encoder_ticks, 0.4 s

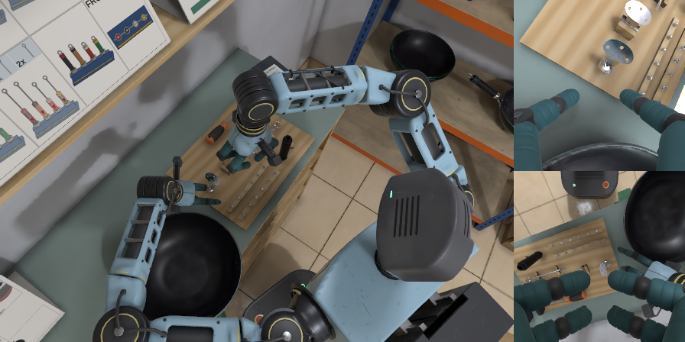R joints 130 -1 -96 70 129 -98 -19, 404 73 370, 0 0 -100, 0 100 0, 13, tips 19 -15 109, 19 15 109, -19 15 109, -19 -15 109. L joints 92 60 -99 104 -77 60 -91, 501 176 125, 13 -42 -90, -66 -71 23, 38, tips 19 27 131, 19 -27 131, -19 -78 124, -19 77 124. Torso joints 724. Base. Camera 105 348 1090, 32 -34 -88, -60 -80 9
3522,2038,952,2842,3520,938,1833,13,19,-15,109,19,15,109,-19,15,109,-19,-15,109,3094,2725,923,3230,1171,2730,1018,38,19,27,131,19,-27,131,-19,-78,124,-19,77,124,724,0,0,2048

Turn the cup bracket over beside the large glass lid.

3520,2039,951,2846,3519,941,1835,13,19,-14,109,19,15,109,-19,15,109,-19,-15,109,3000,2641,908,3168,1129,2603,667,38,19,27,131,19,-27,131,-19,-87,118,-19,85,119,726,0,0,2048
